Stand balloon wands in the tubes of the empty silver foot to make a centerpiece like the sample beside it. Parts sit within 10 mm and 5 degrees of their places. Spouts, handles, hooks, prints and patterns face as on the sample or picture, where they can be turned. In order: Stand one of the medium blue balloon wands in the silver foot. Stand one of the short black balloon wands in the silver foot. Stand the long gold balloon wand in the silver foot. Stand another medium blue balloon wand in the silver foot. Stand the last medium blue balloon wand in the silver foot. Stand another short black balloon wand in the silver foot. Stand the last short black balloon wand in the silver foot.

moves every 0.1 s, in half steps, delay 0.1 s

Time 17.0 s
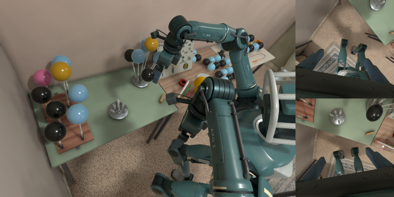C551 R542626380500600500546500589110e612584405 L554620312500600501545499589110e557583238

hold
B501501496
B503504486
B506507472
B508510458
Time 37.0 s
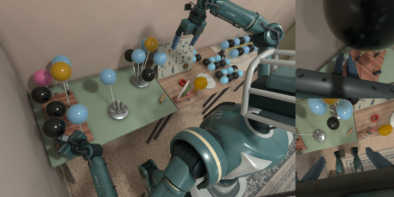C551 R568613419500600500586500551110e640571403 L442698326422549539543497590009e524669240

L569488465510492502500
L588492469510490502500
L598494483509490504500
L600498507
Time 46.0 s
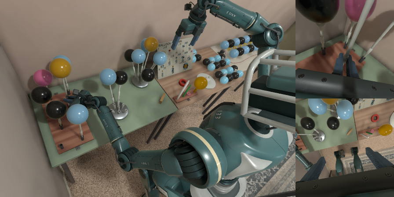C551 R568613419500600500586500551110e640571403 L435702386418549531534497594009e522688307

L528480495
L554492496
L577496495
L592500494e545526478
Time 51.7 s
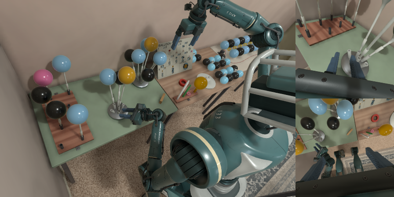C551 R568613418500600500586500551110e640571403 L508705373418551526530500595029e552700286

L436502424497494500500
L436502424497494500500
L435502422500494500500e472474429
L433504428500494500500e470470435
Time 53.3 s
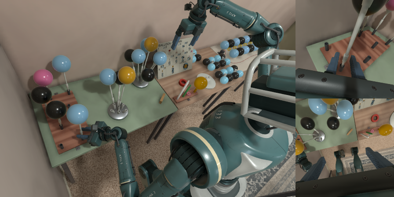C551 R568613419500600500586500551110e640571403 L461710341416551517521501598029e532688261

hold
hold
hold
hold
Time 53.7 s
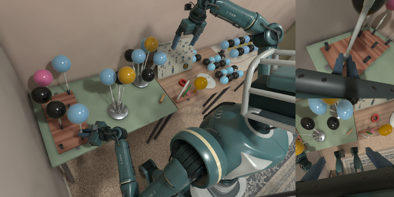C551 R568613419500600500586500551110e640571403 L461710341416551517521501598010e532689261

hold
L500496500500500500496
L500484500
L500468500
L500456500
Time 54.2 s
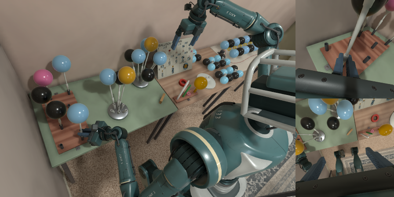C551 R568613419500600500586500551110e640571403 L461708341416551517521501598009e531688261

L502452501
L508462506
L518476513502500501500e494502508
L538486522e504510515
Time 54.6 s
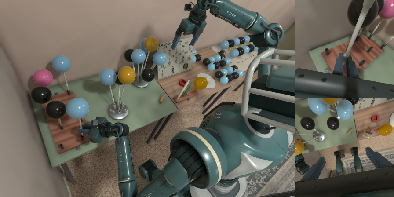C551 R568613418500600500586500551110e640571403 L462700342416551517521501598009e529688262

L559490531503500500500e516518526
L574492540506500499500
L584494547507500500500
L588496549507500500500
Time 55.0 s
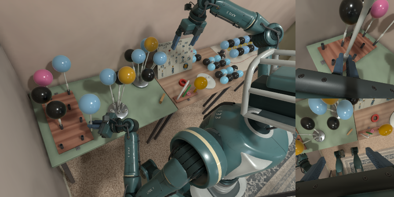C551 R568613418500600500586500551110e640571403 L474697349416551519521499598009e533691267

L589498548506500499500e537524545
L587498546506500499500e537520545
L588498549507502500500e543520547
L588498549512500501500e545518544
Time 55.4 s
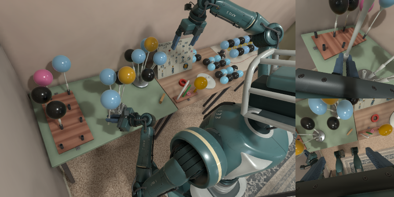C551 R568613418500600500586500551110e640571403 L497696361416550522521494598009e544698280

L586498548514500500500
L580498546514500500500
L575498543513500499500e541506539
L561498535508500499500e519502535
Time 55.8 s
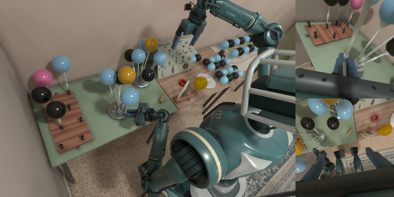C551 R568613419500600500586500551110e640571403 L514695370416547526521485597009e552700287

L543498525506500499500e510500527
L521500512e506500512
hold
L500500500
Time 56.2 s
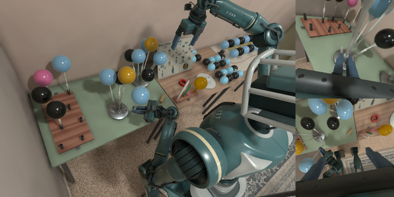C551 R568613419500600500586500551110e640571403 L524694376416546528521480596009e556701293

hold
L496500499
L478500504
L458500507500500503500
L446502511
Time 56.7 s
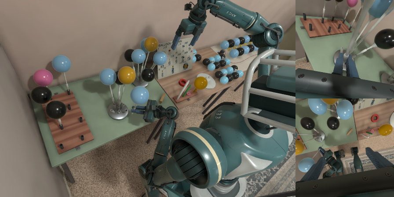C551 R568613418500600500586500551110e640571403 L521694377416546528521480596009e554700293

L439502514500498503500
L445500513
L457504509500500503500
L471512507
